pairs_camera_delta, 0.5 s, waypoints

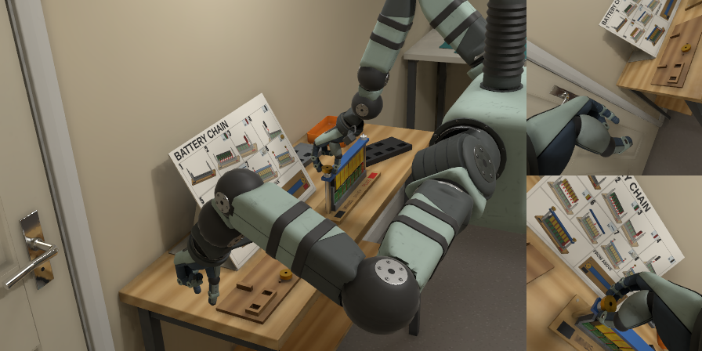R 156 -18 1593, 6 89 45, -83 -20 51, 24, tips 13 21 105, 20 58 106, 5 58 106, -8 34 55. L -96 191 1070, 7 90 43, 64 29 -71, 16, tips 13 -19 105, 13 -60 105, 5 -36 62, -9 -34 55. Base. Camera 1623, -7 -90 -43

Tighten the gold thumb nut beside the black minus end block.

R: position x=-1 y=+0 z=+0 rotation rx=-0.9 ry=-9.6 rz=-4.5 grip=-19 thumb thumb_x=+1 thumb_y=+14 thumb_z=-4 index index_x=-1 index_y=-8 index_z=-2 middle middle_x=+0 middle_y=-8 middle_z=-3 ring ring_x=+0 ring_y=+0 ring_z=-2 | L: position x=+0 y=+1 z=+0 grip=+1 thumb thumb_x=+0 thumb_y=+0 thumb_z=+0 index index_x=+0 index_y=+1 index_z=+0 middle middle_x=+0 middle_y=+0 middle_z=+0 ring ring_x=+0 ring_y=+0 ring_z=-1 | base forward=+0 left=+0 turn_left=+0.0
